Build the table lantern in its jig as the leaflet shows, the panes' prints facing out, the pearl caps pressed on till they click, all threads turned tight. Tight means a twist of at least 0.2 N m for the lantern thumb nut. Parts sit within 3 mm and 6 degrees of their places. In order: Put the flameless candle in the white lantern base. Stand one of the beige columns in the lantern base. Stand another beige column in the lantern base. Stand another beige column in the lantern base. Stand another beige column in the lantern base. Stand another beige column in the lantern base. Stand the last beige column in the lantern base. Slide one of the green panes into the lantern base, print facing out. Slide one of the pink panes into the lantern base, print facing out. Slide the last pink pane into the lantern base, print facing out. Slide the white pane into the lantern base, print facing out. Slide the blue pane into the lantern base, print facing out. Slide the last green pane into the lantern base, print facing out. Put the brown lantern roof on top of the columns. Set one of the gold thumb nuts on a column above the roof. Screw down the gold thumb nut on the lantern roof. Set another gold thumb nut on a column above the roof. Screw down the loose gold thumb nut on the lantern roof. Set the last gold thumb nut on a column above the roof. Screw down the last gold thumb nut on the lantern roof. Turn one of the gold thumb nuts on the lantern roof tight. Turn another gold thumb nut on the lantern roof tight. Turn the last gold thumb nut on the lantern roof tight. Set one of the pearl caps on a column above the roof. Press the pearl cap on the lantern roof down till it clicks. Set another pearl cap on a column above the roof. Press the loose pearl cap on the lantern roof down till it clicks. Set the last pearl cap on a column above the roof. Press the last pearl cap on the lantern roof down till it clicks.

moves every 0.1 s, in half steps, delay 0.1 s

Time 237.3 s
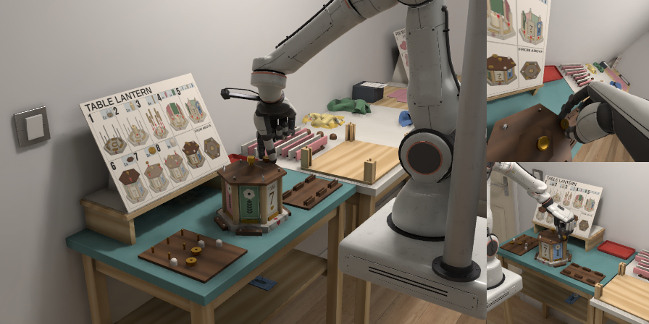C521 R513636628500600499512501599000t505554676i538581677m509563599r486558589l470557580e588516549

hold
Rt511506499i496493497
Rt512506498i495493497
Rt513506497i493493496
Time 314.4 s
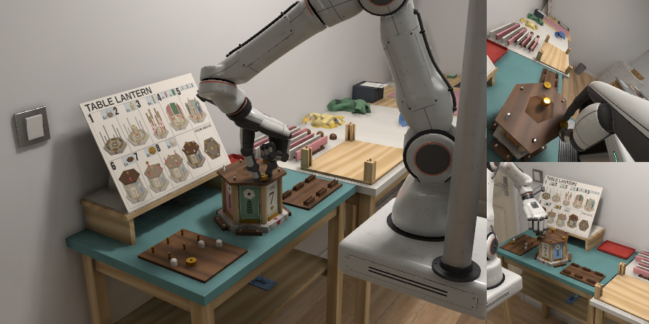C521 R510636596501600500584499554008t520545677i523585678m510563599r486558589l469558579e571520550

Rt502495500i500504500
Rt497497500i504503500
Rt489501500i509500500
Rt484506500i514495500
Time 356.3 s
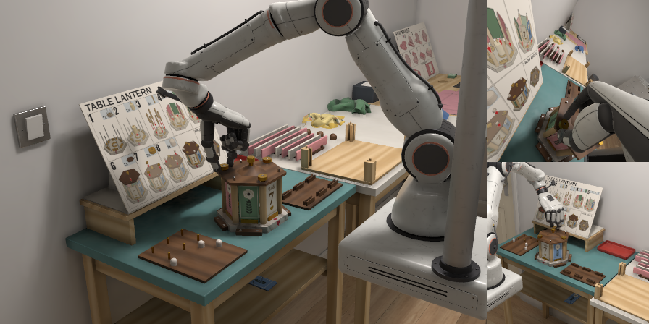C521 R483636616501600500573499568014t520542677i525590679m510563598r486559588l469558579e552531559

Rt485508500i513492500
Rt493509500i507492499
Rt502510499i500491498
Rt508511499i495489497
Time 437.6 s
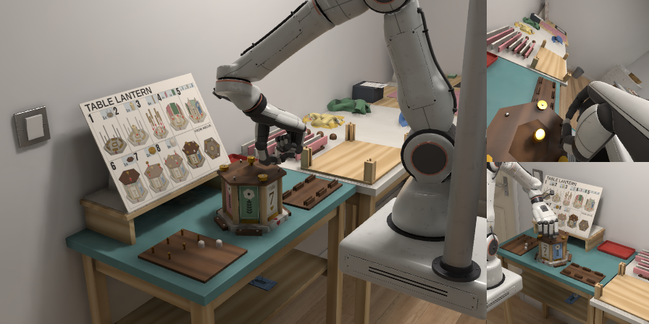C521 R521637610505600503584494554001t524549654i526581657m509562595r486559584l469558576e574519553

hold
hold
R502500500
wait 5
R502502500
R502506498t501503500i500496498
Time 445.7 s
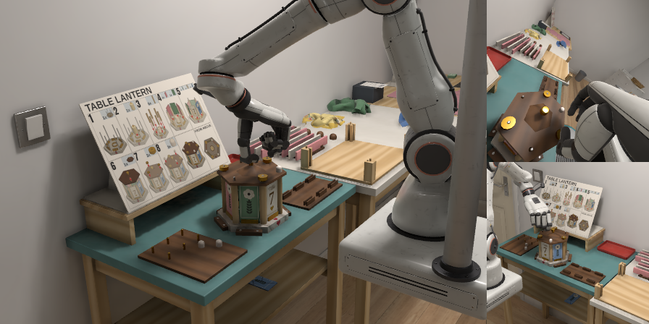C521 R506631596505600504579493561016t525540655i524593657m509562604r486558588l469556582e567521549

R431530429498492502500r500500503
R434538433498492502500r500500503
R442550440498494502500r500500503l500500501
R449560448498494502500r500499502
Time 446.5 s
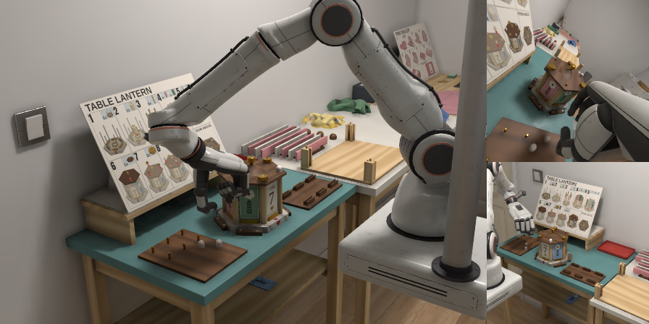C521 R483653574506600505574492567016t525540655i524593657m509562605r486557594l470556585e545534543

R496570494
R502552498
R504526500
hold
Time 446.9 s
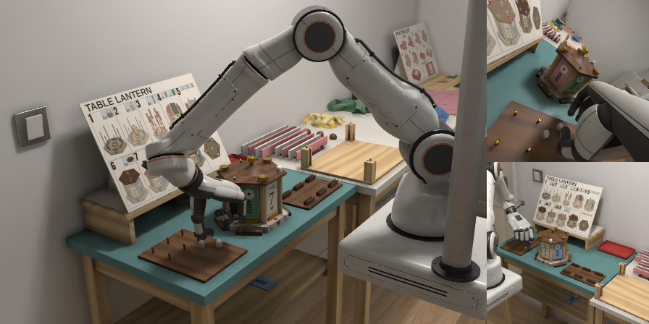C521 R481669572505600504574493567016t525540655i524593657m509562605r486557594l470556585e537541543

R502498500
hold
hold
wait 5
R502504500
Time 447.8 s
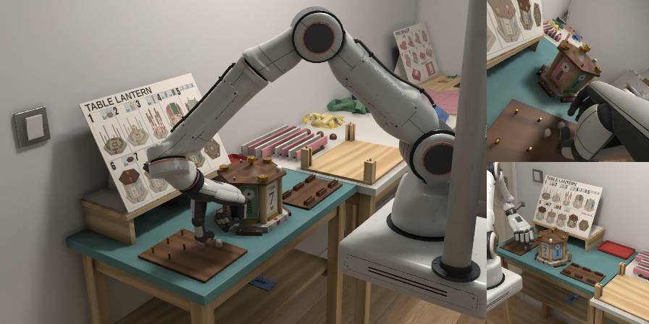C521 R481669572504600504574494567016t525540655i524593657m509562605r486557594l470556585e537541543

R502508500
R504510502
R504508502
R502508500
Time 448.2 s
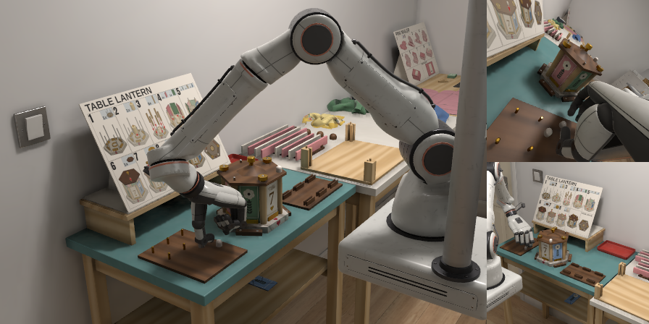C521 R481672572505600504574494567016t525540655i524593657m509562605r486557594l470556585e536542543

R502510500
R502510500
R502508500
R502508500
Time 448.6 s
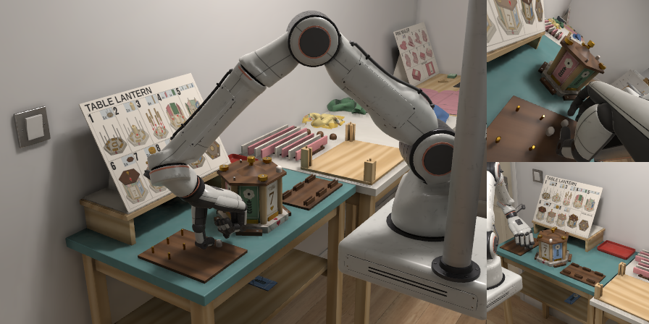C521 R481674572504600504574494567016t525540655i524593657m509562605r486557594l470556585e535543543

R504510500
R504510500
R502506500
R502504500
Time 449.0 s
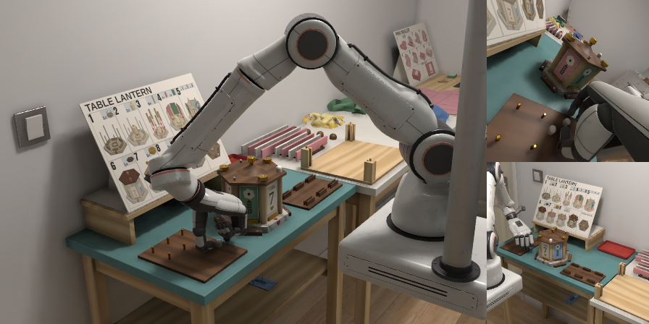C521 R481676572505600504574494567016t525540655i524593657m509562605r486557594l470556585e534544543

R502504500
R502498500
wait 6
Rt500505500i501495500
R502498500500502500500
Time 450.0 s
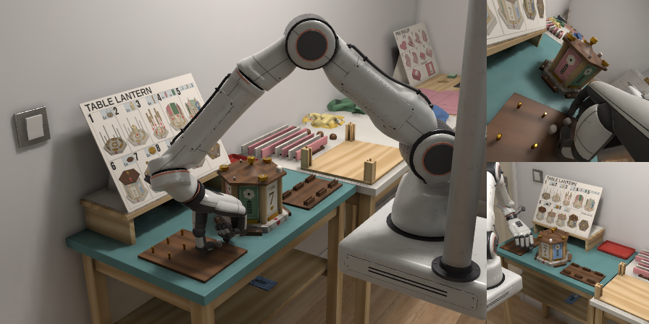C521 R481677572504600504574494567014t525541655i525592657m509562605r486557594l470556585e534544543

Ri501495500
R502498502500502500500t500502500i500495500
R504498502500502500500t500502500i500495500
R504498500500504500500t499502500i500495500
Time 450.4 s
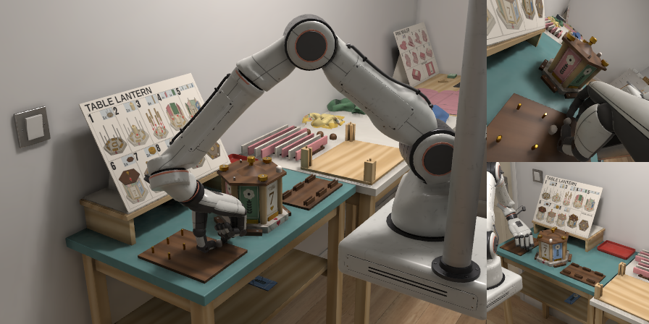C521 R481676572505600504575494566006t525546655i525585657m509562605r486557594l470556585e533545543

Rt500503500i501495500
R502498500500502500500t500504500i501495500
Rt500500499i500499500
Rt500501498i500498498m500500499r500500499l501500499
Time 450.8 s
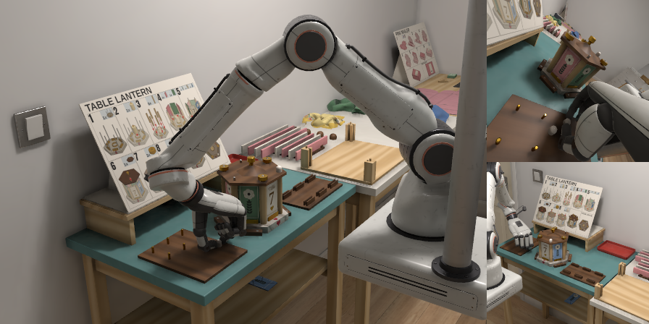C521 R481676572505600504576494564002t524548655i526581658m509562605r486557594l470556585e533545543

Rt500502498i500497498m500500495r500500496l501500496
Rt500504499i500496498
R502494500m500500495r500500496l501500496
R502472500m500500496r500500496l500501496
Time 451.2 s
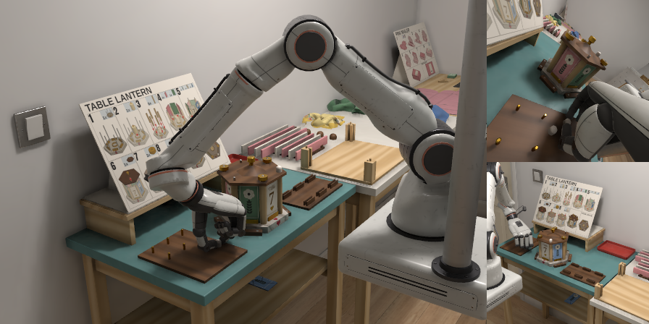C521 R481676572505600504576494564002t524548654i526580656m509562600r486557590l470556581e533545543

R502444500t501503499m500500496r500501496
R502418500m500500496r500501497l500501497
R504404500
R504398504500502500500r499502498l500501499
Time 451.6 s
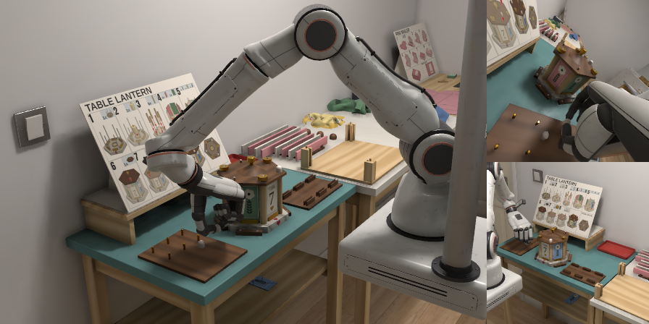C521 R481660572504600504576494565002t524548655i526580656m509562595r486557585l470557577e541537543

R505402512
R512414535500506498500
R516426561500510498500
R520444584500512500500
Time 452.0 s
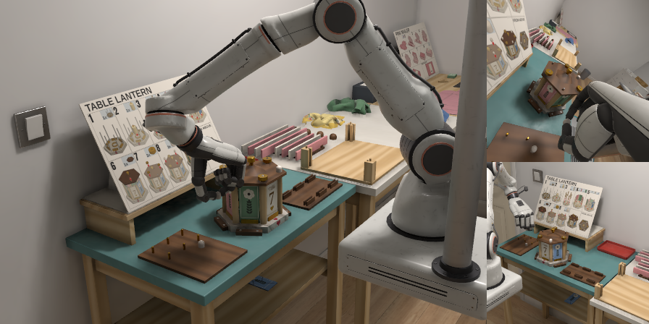C521 R483641579504600503579495561002t524548655i526580656m509562595r486559584l469558576e549531546

R524460594500514500500
R526468598502516498500
R526468598502516498500
R526468598502514498500
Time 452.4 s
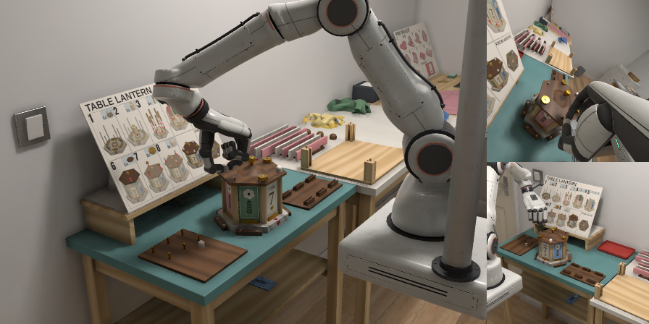C521 R487634597505600502584495554002t524548655i526580656m509562595r486559584l469558576e552530552

R525468600502514500500
R526472598502514500500
R524482594502514498500
R521512582502512498500
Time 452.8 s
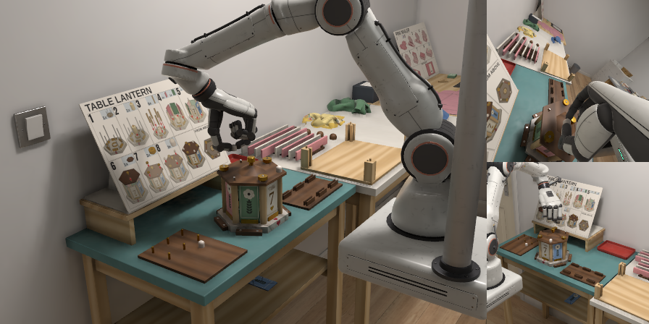C521 R493627621505600502590495543002t524548655i526580656m509562595r486559584l469558576e552532563

R518542563502510500500
R512554537
R505546512502502500500
R502524498
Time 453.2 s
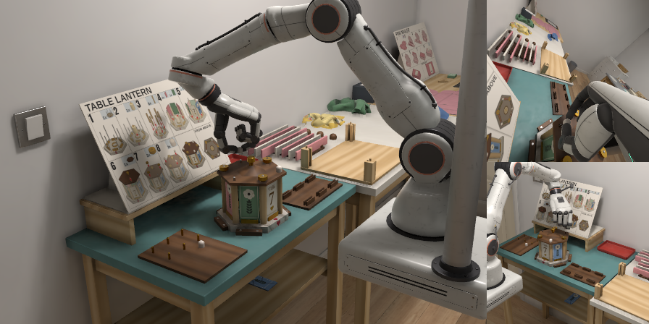C521 R495637630506600501592494538002t524548655i526580656m509562595r486559584l469558576e548536568

R502508498
hold
hold
hold
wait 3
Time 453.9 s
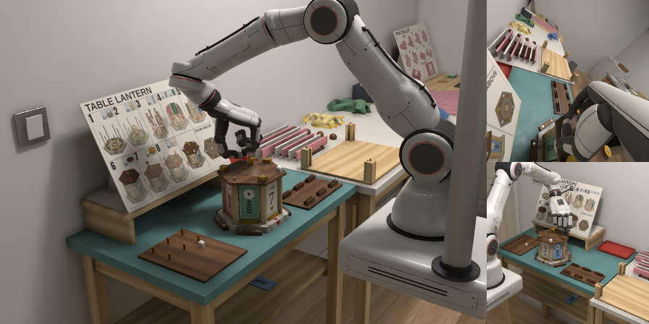C521 R495639630506600502592494538002t524548655i526580656m509562595r486559584l469558576e548536568

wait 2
R504500498
R504504498
R504506500
R502504500
R502504500
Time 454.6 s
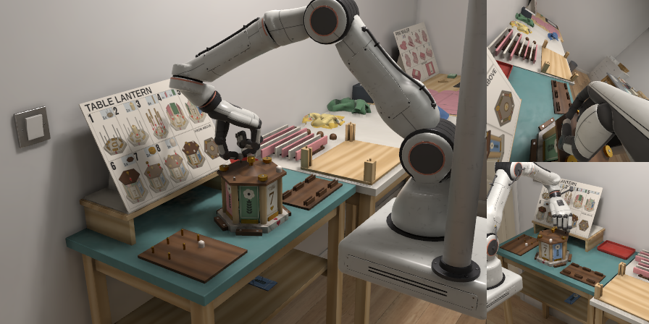C521 R495640630506600502592494538002t524548655i526580656m509562595r486559584l469558576e548536568

R502506498
R504508498
R504508500
R502506500
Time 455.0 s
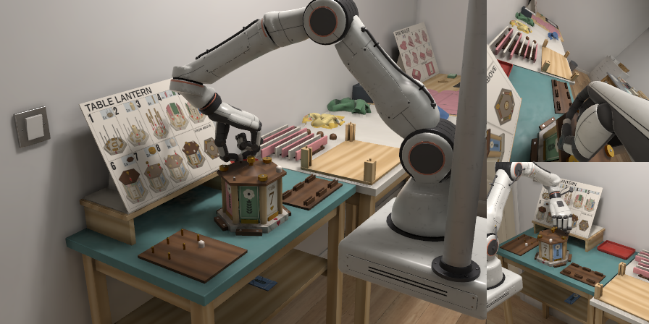C521 R495641630506600502592494538002t524548655i526580656m509562595r486559584l469558576e548537569

hold
hold
Ri500498499
R502498500500498500500t500501500i500499500
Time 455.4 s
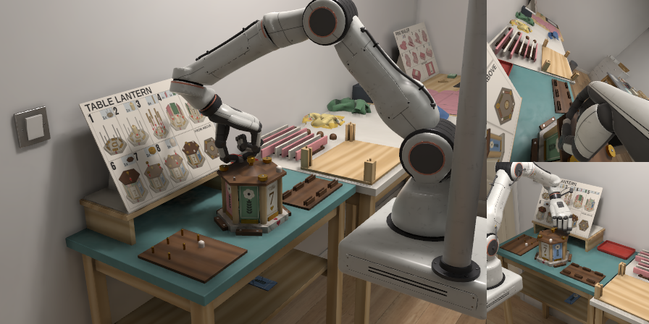C521 R495642630506600502592494538002t524548655i526580656m509562595r486559584l469558576e547537569

R502496500t500499500i500501500
R500492498500502500500t500498500
R500490498t500498500i500502500
R500490500t500497500i500502500
